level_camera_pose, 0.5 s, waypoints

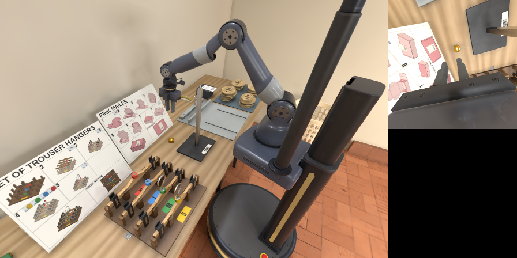R -110 565 917, -1 100 0, 86 1 -51, 24. Base. Camera 776, 2 60 80, 100 -4 0
R473641479499600500586501449024 B500500500

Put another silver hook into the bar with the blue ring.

R485647523499600500587501450024
